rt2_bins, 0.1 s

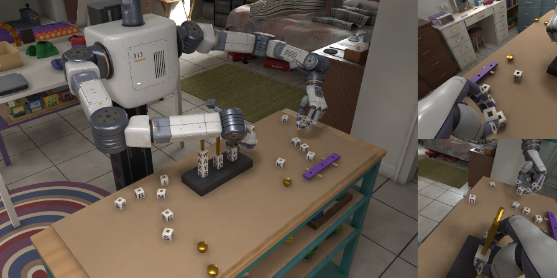R 483 63 888, -41 1 -91, 0 100 0, 27, tips 15 25 124, 24 67 125, 6 67 125, -10 42 56, -22 42 51. L 543 347 897, -17 -36 -92, -90 44 0, 19, tips 15 -29 124, 23 -62 125, 6 -63 124, -10 -40 61, -21 -39 55. Base. Camera 1189 -668 1564, -63 56 -53, 67 74 -1

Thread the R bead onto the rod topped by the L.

0 136 126 131 128 128 126 161 128 127 128 128 128 128 128 128 128 128 128 129 128 128 129 127 114 135 128 128 114 245 128 128 128 128 128 128 128 128 128 128 128 127 128 128 128 128 128 128
